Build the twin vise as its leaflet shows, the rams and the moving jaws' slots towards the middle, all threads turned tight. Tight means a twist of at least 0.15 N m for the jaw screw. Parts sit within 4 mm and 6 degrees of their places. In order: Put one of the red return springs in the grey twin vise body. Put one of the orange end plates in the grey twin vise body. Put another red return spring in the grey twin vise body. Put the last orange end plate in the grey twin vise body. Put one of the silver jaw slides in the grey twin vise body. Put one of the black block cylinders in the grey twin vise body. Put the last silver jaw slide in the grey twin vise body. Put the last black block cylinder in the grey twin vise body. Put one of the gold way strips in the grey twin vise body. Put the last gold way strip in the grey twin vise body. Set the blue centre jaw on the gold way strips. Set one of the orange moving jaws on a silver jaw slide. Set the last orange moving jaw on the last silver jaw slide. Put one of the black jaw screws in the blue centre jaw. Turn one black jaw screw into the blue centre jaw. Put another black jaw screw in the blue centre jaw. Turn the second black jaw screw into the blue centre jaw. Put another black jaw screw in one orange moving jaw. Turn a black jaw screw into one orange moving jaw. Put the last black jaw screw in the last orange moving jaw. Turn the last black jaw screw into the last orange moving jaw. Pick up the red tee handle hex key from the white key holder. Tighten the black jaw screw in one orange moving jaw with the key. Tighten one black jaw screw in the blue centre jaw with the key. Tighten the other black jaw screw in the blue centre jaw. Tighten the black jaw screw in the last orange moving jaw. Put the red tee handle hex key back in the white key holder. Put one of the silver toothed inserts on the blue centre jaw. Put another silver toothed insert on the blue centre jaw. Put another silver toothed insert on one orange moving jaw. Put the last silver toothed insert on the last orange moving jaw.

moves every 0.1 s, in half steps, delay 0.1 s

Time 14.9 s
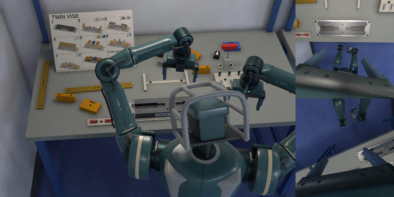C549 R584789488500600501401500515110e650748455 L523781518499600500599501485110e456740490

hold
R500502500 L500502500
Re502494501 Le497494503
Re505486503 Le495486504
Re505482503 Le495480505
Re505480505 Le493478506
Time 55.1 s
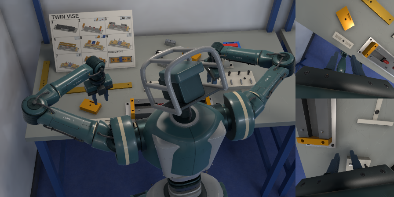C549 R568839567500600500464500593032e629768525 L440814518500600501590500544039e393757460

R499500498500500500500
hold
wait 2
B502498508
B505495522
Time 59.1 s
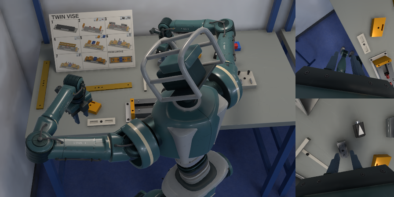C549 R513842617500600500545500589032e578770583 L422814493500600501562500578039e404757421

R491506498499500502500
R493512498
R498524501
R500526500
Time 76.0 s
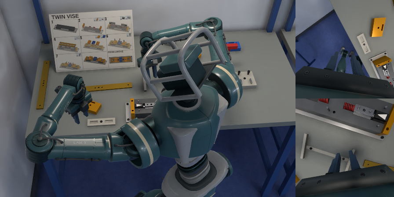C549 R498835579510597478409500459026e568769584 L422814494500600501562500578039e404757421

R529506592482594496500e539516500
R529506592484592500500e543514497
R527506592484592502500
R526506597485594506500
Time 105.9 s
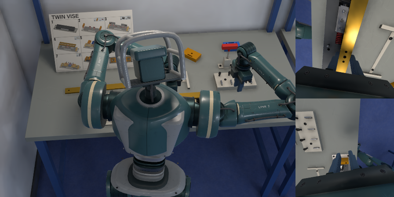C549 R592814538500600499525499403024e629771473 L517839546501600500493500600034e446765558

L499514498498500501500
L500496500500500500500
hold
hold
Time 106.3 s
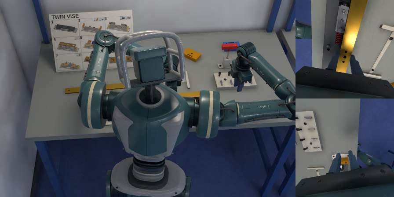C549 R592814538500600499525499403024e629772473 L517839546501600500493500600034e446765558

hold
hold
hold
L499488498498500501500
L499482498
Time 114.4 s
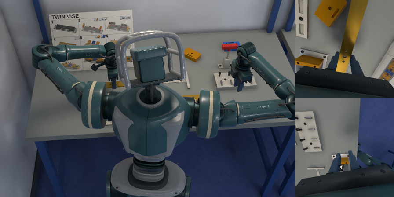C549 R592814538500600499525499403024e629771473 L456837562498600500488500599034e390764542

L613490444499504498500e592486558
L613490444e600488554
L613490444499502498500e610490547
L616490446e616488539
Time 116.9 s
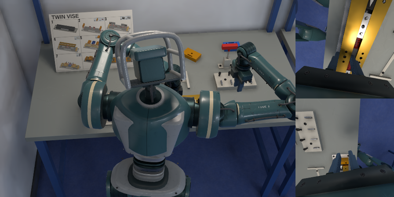C549 R592814538500600499525499403024e629772473 L518840532500600500492500600034e452764557

L500506500499500498500
L500506500
L500506500
L500504500
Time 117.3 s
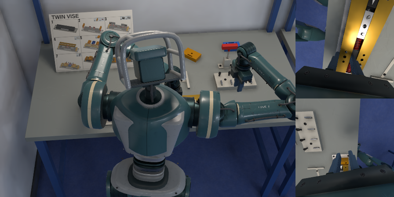C549 R592814538500600499525499403024e629772473 L518843532500600500492500600034e452765558

hold
L502502499
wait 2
L500504500498498501510
L500502500498498501505
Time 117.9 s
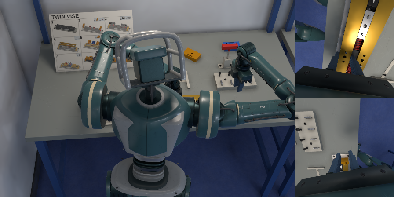C549 R592814538500600499525499403024e629772473 L518843532500600500492500600034e452765558

L500498500
L500490500
L496466501
L485442504
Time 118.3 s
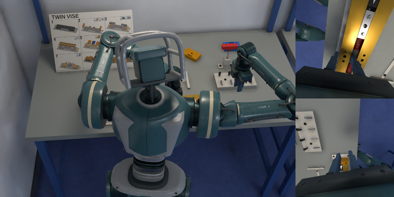C549 R592814538500600499525499403024e629772473 L518842532500600499492501600039e451764558

L450434516
L414438527
L393446533
L387454535
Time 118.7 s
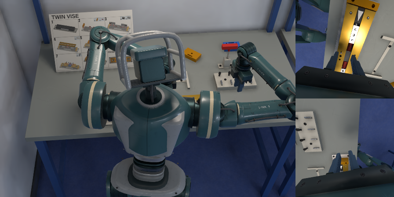C549 R592814538500600499525499403024e629772473 L505828536500600500492500600039e431757557

L388456537e369482469
L386456537e372486456
L385456535e373492445
L391460534
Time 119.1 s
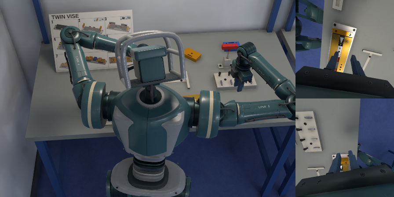C549 R592814538500600499525499403024e629772473 L480818544501600500492500600039e403754548

L410478528
L437496521
L466504511
hold
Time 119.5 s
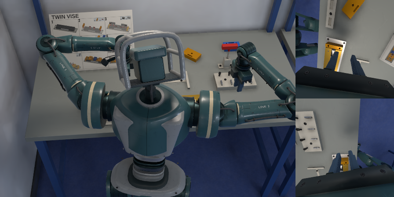C549 R592814538500600499525499403024e629771473 L463814549500600499492501600039e389757539

hold
hold
B500499502
B499496507
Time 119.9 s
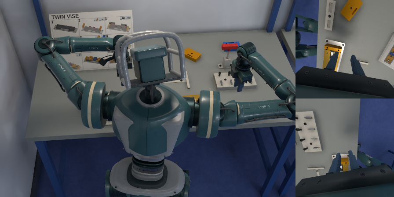C549 R592814538500600499525499403024e629771474 L463815549500600499492501600039e389757539

B497491514
B496486522
B495482530
B494478536
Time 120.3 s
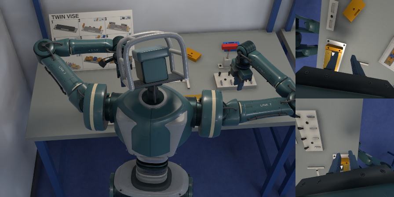C549 R593814541500600499530499405024e633771480 L463815546500600499486501599039e390757530

B493475542
B493471547
B492468552
B492466556
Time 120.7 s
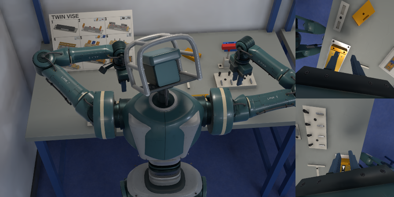C549 R593814549500600499543499410024e642771495 L463815537500600499473501596039e393757511

B492464560
B491463562
B491462562
B491462562
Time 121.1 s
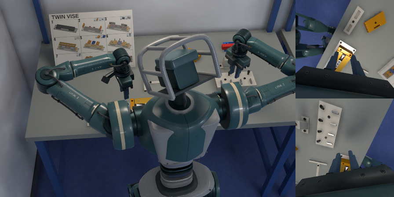C549 R591814561500600499558499419024e649771517 L466815525500600499456501590039e402757487

B491463561
B491464560
B492465557
B492467553
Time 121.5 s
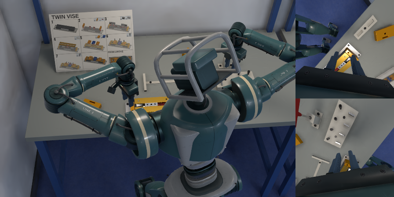C549 R587814572501600499572499431024e652771540 L471815514500600499441501580039e415757465

B492471549
B493474544
B494477538
B495481531
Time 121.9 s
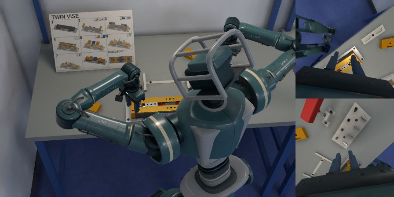C549 R583814580501600500582499442024e652771556 L476815506500600499430501571039e427757450

B496485524
B497490517
L498500501 B499495510
hold
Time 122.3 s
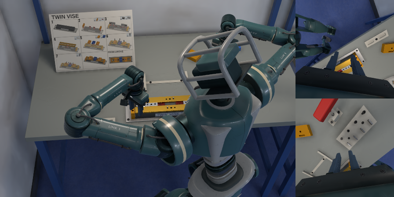C549 R580814584501600500585499448024e651771563 L479815503500600499425501566039e432757445

hold
hold
hold
hold
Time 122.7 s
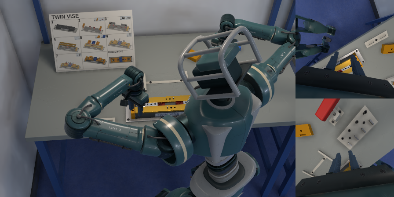C549 R580814584501600500585499448024e651771563 L478815503500600499425501566039e432757445

hold
R506478513500506500540 L474496480
R514458529500512500540 L445494459
R524458560500518500540 L417490440
R538472587500524500500 L402488427
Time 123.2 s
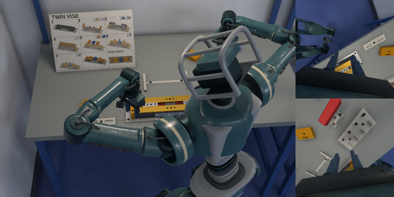C549 R582808589500600500582500443044e650771563 L471814497500600499425501566039e431761430

R547488603500530500500 L397488424501500502500
R548498607501532498500 L401492425
R548502609501534498500 L419502439
R548506609502536499500 L441514458
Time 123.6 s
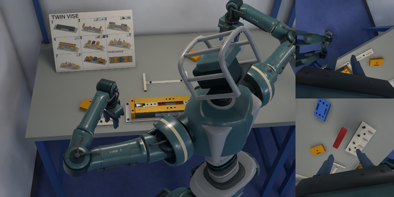C549 R592806611500600499567499426070e647770566 L449812481500600500425500566039e436769407

R550516607502538499500e470482520 L470512479
R549528605503538497500e463484525 L490504492
R545544598503538497500
R539564589502538499500
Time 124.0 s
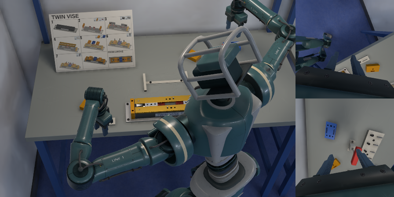C549 R602810633500600499544499410070e639767572 L444814476500600500425500566039e437771404

R533582574504536499500
R526598557504534499500
R519608538503530497500
R513608524501526498500
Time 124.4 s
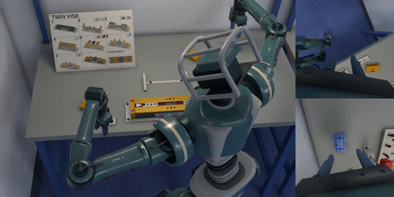C549 R608828648499600499519499402070e630772577 L444814476500600499425500566039e437771404

R508590512502520499500
R504566505502514499500
R501534502
hold
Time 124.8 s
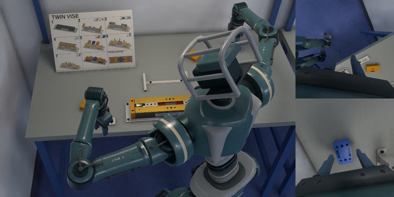C549 R610846650500600499505499400070e627778579 L444814477500600499425500566039e437771404

hold
R500502500
R500502500
R496504501
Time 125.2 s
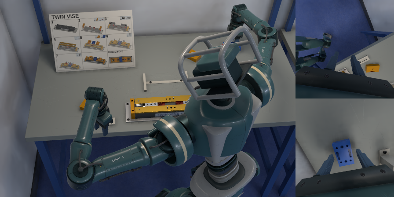C549 R609846651500600500505500400070e627778579 L444814476500600499425500566039e437771404

R495506504501500502500
R493506504
R493508504502500501500
R495520504
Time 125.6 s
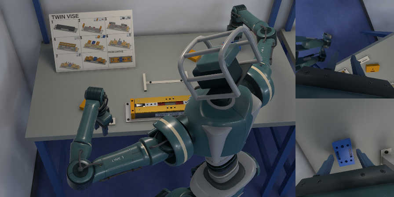C549 R608847651499600500506500400070e626779579 L444814477500600499425500566039e437771404

R500530500
R500526500
R500514500
R500506500
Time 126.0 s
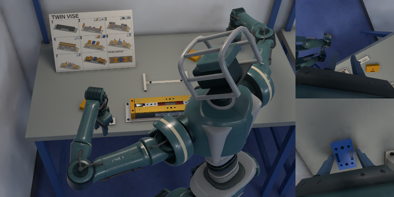C549 R608852652499600501505501400070e625781579 L444814477500600499425500566039e437771404

hold
hold
hold
R500500500500500500475
hold
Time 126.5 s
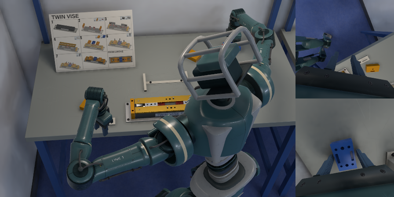C549 R608853652499600501505501400069e624781579 L444814476500600499425500566039e437771404

hold
hold
hold
hold
R493484498500498500500
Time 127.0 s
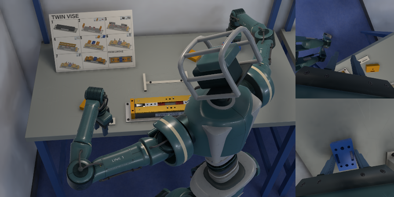C549 R608853652499600501505501400056e624781579 L444814476500600499425500566039e437771404

R482460495500494500500
R452448484500488500500
R415454469500478500500
R389468458498470501500e490476503
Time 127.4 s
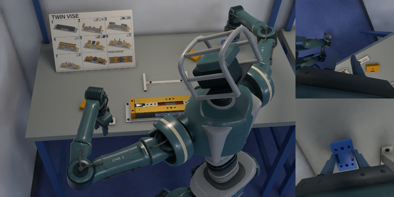C549 R601845649499600501512501401056e627776579 L444814477500600499425500566039e437771404

R380476454498466501500e479482508
R383478445498462501500e477484508
R390478432500460500500e486484504
R405478418501460502500e498488501
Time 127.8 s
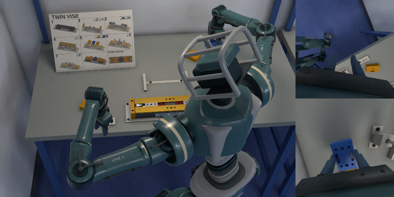C549 R575840638500600500539500408056e623773580 L444814477500600499425500566039e437771404

R422476403499460502500e509484495
R441476390498460501500
R459476380498460501500
R472478375498462501500
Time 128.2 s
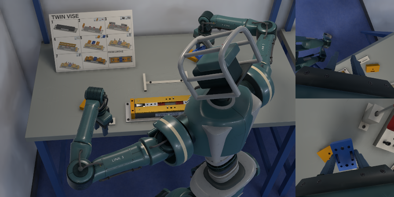C549 R560835616500600501565501424056e626770579 L444814477500600499425500566039e437771404

R478478373498466501500
R485488390498474501500
R490502416498482501500
R494510448498490501500
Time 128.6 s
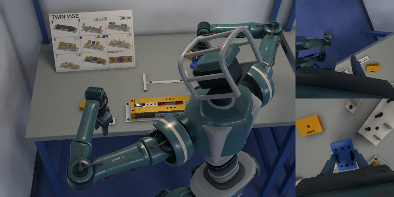C549 R556832591499600501580501440056e630770577 L444814476500600499425500566039e437771404

R496506478498496501500
hold
R500498500
hold
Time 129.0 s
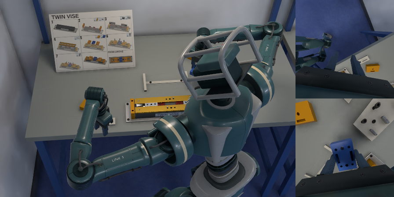C549 R555834586499600500582501443056e630770577 L444814477500600499425500566039e437771404

B501500495
B503499481
B505497463
B507496449
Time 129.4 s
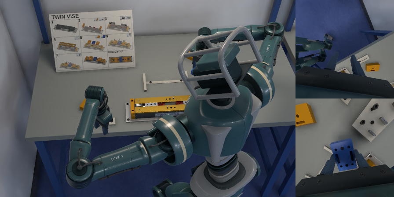C549 R559833587499600500580501440056e636770574 L444814481500600500427500569039e434771412

B508495442
B508495444
B506496453
B504498469
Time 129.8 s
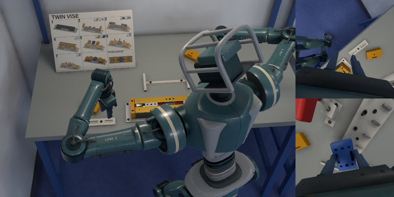C549 R580834589499600500569501427056e653770564 L449814505500600499440500580039e427771437

L499500498502500499500
hold
hold
hold
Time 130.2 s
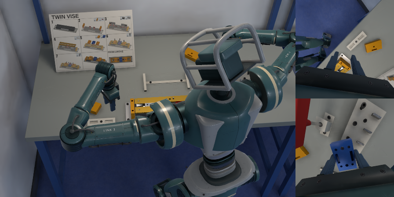C549 R584834589499600500566501425056e655770563 L450814509500600500443500582039e426771440

hold
hold
R495498497
R476498480500494500500
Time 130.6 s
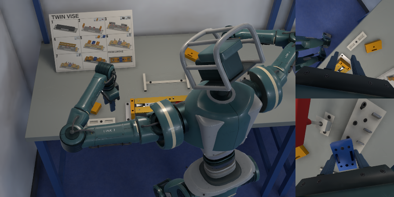C549 R584834589499600500566501425056e655770563 L450814509500600500443500582039e426771440

R450496462500484500500
R424496442500474500500
R406496430500466500500
R399496424500460500500e409484545
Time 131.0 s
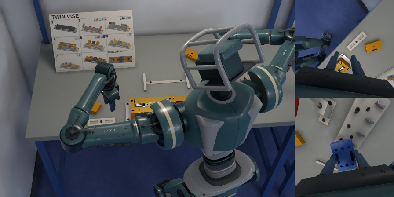C549 R572833579500600500576500435056e643769570 L450814509500600500443500582039e426771440

R398496422498458501500e395480541
R400494421498456501500
R399494424501454502500
R399496424501454502500
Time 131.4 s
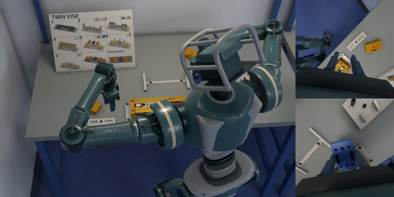C549 R550833562500600500593500463056e619766578 L450814509500600500443500582039e426771440

R399496424498456501500
R399496424498460501500
R403498427501464502500
R424508442501472502500
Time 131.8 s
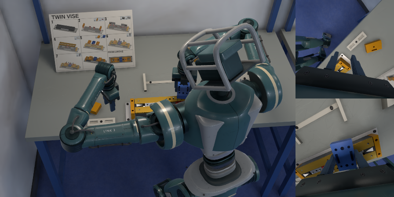C549 R528832546500600500600500495056e592766577 L450814509500600500443500582039e426771440

R448516462500482500500
R474516482
R493510496501498502500
hold
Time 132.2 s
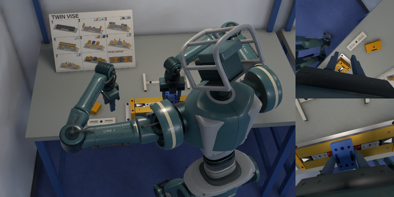C549 R518835538500600500600500506056e583768575 L450814509500600500443500582039e426771440

hold
hold
hold
R498500501
R498502501
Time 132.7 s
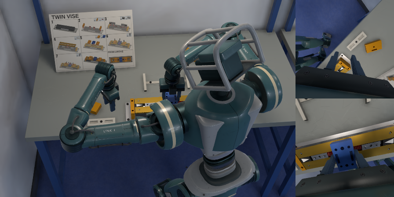C549 R518836538500600500600500506056e583769575 L450814509500600500443500582039e426771440

R498506501
R500508500
R500510500
R500510500
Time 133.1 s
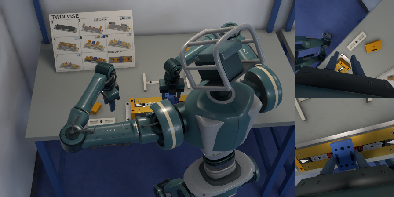C549 R518838539500600500600500506056e582770575 L450814509500600500443500582039e426771440

R500510500
R500510500e500498500
R500508500
hold
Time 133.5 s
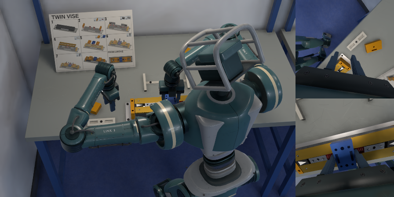C549 R518840539499600500600501506056e582770575 L450814509500600500443500582039e426771440

hold
R502502499500500500514
R502500499
R500496500
